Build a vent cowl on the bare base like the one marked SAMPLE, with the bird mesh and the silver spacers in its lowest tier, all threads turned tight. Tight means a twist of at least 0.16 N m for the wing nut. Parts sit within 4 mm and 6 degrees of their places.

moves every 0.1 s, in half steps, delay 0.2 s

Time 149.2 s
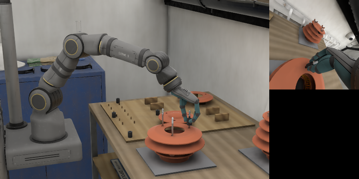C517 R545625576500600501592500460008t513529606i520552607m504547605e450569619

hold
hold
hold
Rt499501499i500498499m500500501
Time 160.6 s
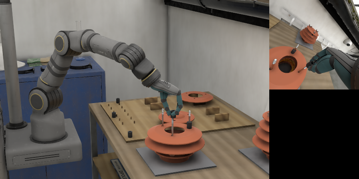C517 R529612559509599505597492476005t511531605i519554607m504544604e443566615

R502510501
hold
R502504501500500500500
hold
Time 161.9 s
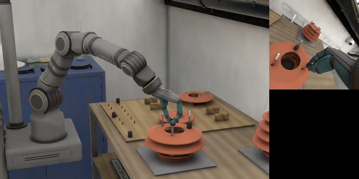C517 R529620559505600503597496477005t511531605i519554607m504544604e444567615

hold
hold
hold
hold
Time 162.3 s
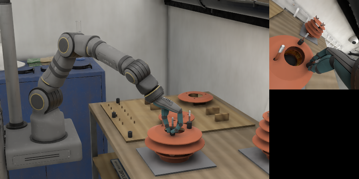C517 R529627559500600500597500477005t511531605i519554607m504544604e446568615

Rt500501499i500496499m499503501
R502500501500498500500t500501500i500499500m500501501
Rt500499500i500501500m500500499
R500496500500500500500i499502500m500500499
R500482500t500499500i499502500m500502500
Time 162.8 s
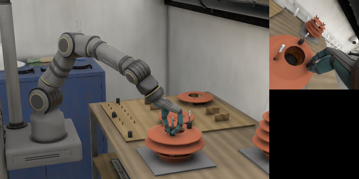C517 R529627559500600500597500477007t511530605i519554607m504545604e446568615

R500462500500502500500t500498500i499503500
R500432500t500494499i500504499m500506500
R499410502t501490499i501506498m501512500
R495414509500496500500t501489499i501506498m501514501
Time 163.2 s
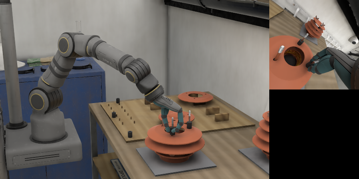C517 R529625559500600500597500477010t511528605i518556607m504546604e446568615

R489430522500490500500t501492500i501504499
R476458543500478500500t501496500i501501500
R463478562500466500500
R452494577500456500500i501499500
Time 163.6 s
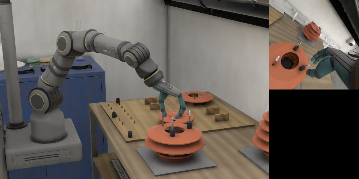C517 R528613560500600500598500478030t512518604i519562605m505559605e444567616

R445502585500452500500
R443510591500450500500
R443518593502450501500
R443528593502448501500
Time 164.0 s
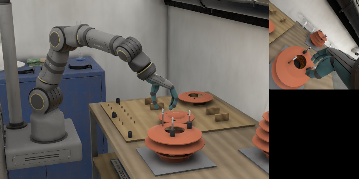C517 R521610572500600499600500501032t513517605i520562606m505561605e434561621

R443538593501448503500
R443550593499448502500
R443560593499448502500
R443570593502448501500
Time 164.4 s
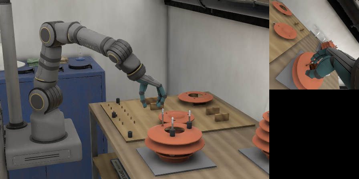C517 R513614585501600500597500525032t513517605i520562605m505561605e428559624

R443576591502448501500
R444578589502450501500
R447576586500454500500
R456576572499460502500
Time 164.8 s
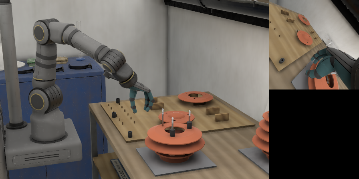C517 R504624599500600500586500551032t513517605i520562605m505561605e422557628

R465574556499468502500
R478566535
R489552520502490501500
R496532507
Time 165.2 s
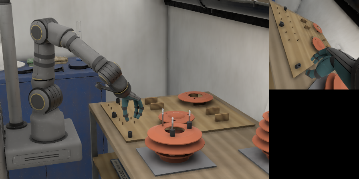C517 R496636611500600499572500569032t513517605i520562605m505561605e419557629

R499518502
hold
hold
hold
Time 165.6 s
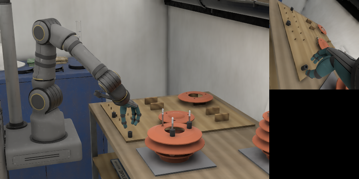C517 R495643614500600500569500572032t513517605i520562605m505561605e421557629

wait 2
R502516501t500505500i500494500m501495500
R502534501499498502500
R502546501t500503500i500498500m500498500
R502546501t500505499i500498499m500498499
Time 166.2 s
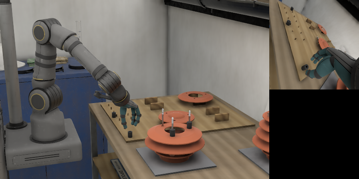C517 R495643614500600500569500572030t513517605i520561606m505560605e422557629

R502534501t500502500i500499500m500499500
Rt500504499i500497499m500498499
Rt501508498i499495499m500496499
Rt500499500i500501500m500500501
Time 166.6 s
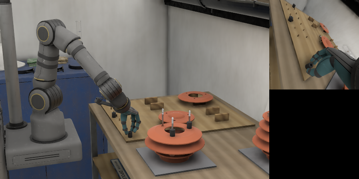C517 R495650614499600500569500573021t513523604i520556605m505557605e426558627

Ri500502501m500501501
hold
Rt500504501i498496500m498496501
Rt500505501i498496500
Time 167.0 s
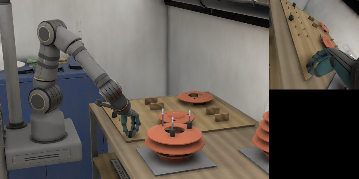C517 R495651614499600500569500573018t513525604i520555605m505555605e426558627

hold
Rt500506500i499496500m499495499
Rt501509499m500496499
Rt501511498i500496500
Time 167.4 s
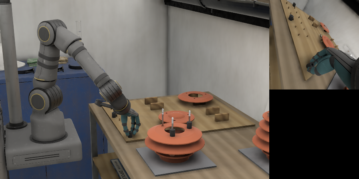C517 R495651614499600500569500573013t513527605i518553606m504552606e426558627

Rt501513497m500497499
Rt500512497m500495499
Ri500494499m500493498
Rt499507498i500494499
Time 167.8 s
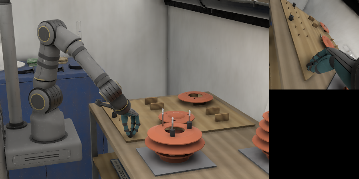C517 R495651614499600500569500573009t513530605i518554607m503550606e426558627

hold
hold
R502486501
R503468497
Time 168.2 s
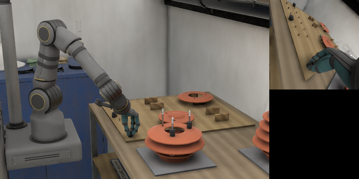C517 R495651614499600500569500573007t513531605i519554607m503547605e426558627

R513438485500504500500
R526416471501510498500
R543404451500516500500
R559404435500520500500
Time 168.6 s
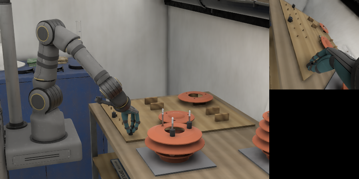C517 R495647613499600500569500572006t512531605i519554607m503546605e424558627

R568408425500524500500
R572410420500526500500
R573410418499526497500
R573412417499526497500
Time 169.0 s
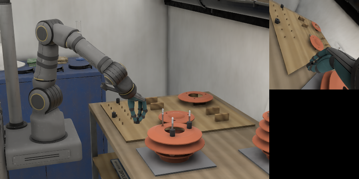C517 R503632605499600500575500566006t512531605i519554607m503546605e425558627

R573414418499526497500
R568418421500524500500
R560428433500522500500
R547444446500516500500
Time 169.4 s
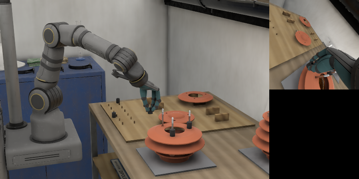C517 R514619592500600500584500555006t512531605i519554607m503546605e433560623

R533468464499512497500
R520490477
hold
hold
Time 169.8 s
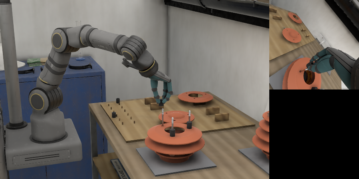C517 R522609583500600500589500546006t512531605i519554607m503546605e440564618

hold
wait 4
R500502500504500499500
R499506496513500500500
R498510493521500499500
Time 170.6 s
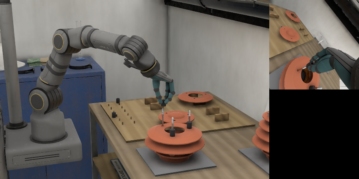C517 R523609581501600500590500545006t512531605i519554607m503546605e441565617

R498514493521500499500
R499516497
R500516500506500500500
R500516500
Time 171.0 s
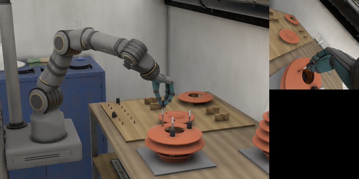C517 R523610580501600508590495544006t512531605i519554607m503546605e442566615

R500516500
hold
hold
hold
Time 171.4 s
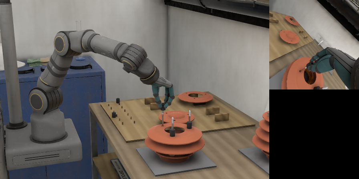C517 R523613580501599511590494544006t512531605i519554607m503546605e443566614

hold
R502514501496500501500
R502530501494500500500
R501554503487500502500
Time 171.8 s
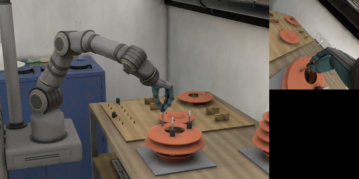C517 R523614581501599511590494544006t512531605i519554607m503546605e443566614

R501570504485500501500
R501566504485500501500
R501554503487500502500
hold
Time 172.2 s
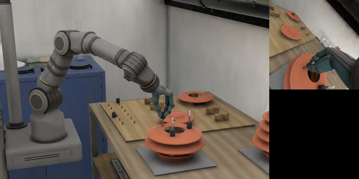C517 R523622581501600505590497544006t512531605i519554607m503546605e442566615

R500516500
hold
hold
hold
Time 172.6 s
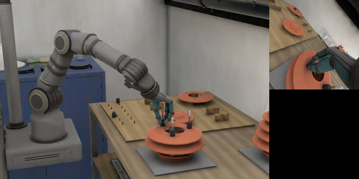C517 R523627581500600500590500544006t512531605i519554607m503546605e442566616

R502500501500498500500t499501499i499496499m500501500
Ri500499500
Rt500499500i500501500
R500496500500500500500i500502500m500501500
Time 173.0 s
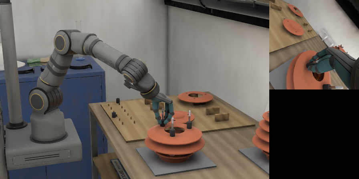C517 R523627581500600500590500545008t512530605i519554607m503547606e442566616

R500484500t501498500i500502500m500502500
R500470500500502500500t500498500i499503500m500503500
R502450501t500494500i499504499m500506500
R502436501t500490500i500506499m501511500
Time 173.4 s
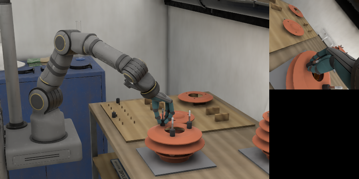C517 R523626581500600500589500545012t512528605i519557607m503549605e442565616

R502438501t500492499i501503498m501508500
R500450500i501501499m502505500
R500468500i501499499
Ri501499500m501501500
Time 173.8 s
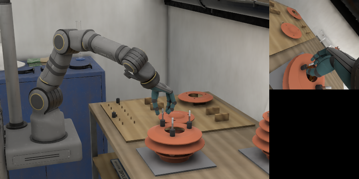C517 R523617581500600500590500544026t512520605i519561606m504558605e441565617

hold
Ri500499500
hold
hold
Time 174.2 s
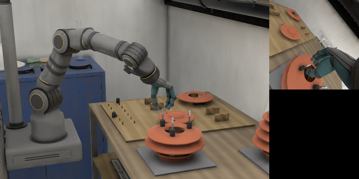C517 R523615581500600500590500544027t512519604i520559605m505559605e441565617

R503490505t500494500i500505500m500506500
R504482514t500489500i500511500m500511500
R512486542t501484500i500516500m500516500
R518498573501502498500t501484500i500516500m500516500
R528514608
R534522629501502498500t500494500
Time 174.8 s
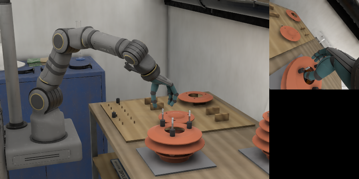C517 R524613584500600500590500544052t513508605i520572606m505572606e441564618

R536526642501502498500
R537528645501504496500
R536528648
R536528648501504496500
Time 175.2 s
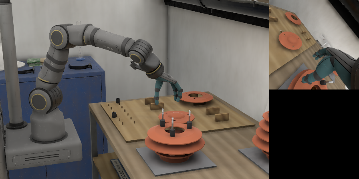C517 R529616603501600500590499543068t513499604i520580606m505580606e437562624

R538528649
R538528647501504496500
R538528647
R538528647503502497500
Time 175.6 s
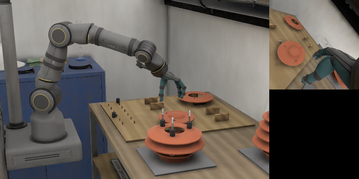C517 R535620626503600500591497541068t513499605i520580606m505580606e436560629

R537526646503502497500
R538528647503504497500
R537528646
R538528649501504496500
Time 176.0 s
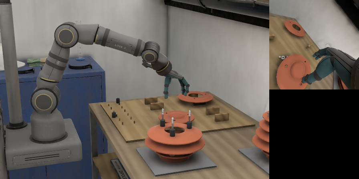C517 R541625649504600501592496540068t513499605i520580606m505580606e439562634

R536528648
R536528648501502496500
R537528646501502496500
R538528647501504496500
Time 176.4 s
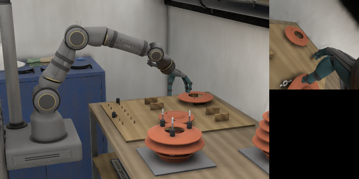C517 R547630674505600502592495538068t513499605i520580606m505580606e447567644

R538528647501504496500
R537528645
R532532628503502497500
R526536607503502497500
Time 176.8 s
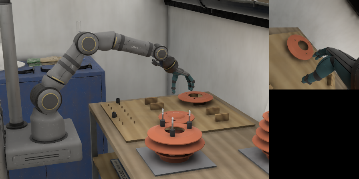C517 R553634694506600502593493536068t513499605i520580606m505580606e453573653

R516538573
R510538541
R505528516
hold
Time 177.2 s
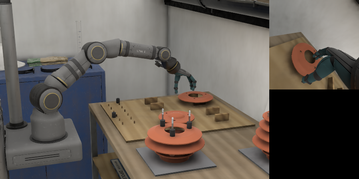C517 R557639711507600503593492535068t513499605i520580606m505580606e459585663

hold
hold
hold
hold
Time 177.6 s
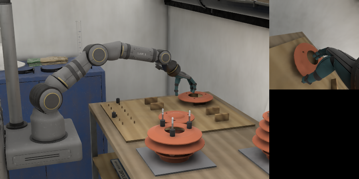C517 R557642712508600503593492535068t513499605i520580606m505580606e460587664

hold
hold
hold
R499498497
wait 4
R501518498t500505500i500496500m500496500
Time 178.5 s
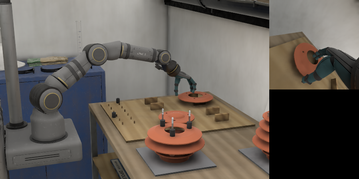C517 R557642712508600503593491535068t513499605i520580606m505580606e460587664

R499536497
R499552497t500505500i500496500m500496500
R501550498t500505500i500496500m500495500
R501536498t500505500i500496500m500495500
Ri500496500m500495500
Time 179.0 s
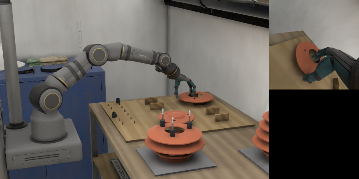C517 R557646712508600503593491535060t513503605i520576605m505576606e460588664

Rt500504500i500496500m500495500
Rt500504500i500496500m500495500
Rt500504500i500496500m500495500
Rt500504500i500495500m500495500
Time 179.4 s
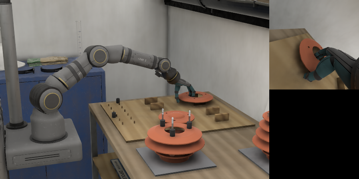C517 R557651712508600503593492535050t513508605i520571605m505571606e461589665

Rt500504500i500495500m500494500
Rt500504500i500495500m500494500
Rt500504500i500495500m501494500
Rt500504500i500499500m501494500
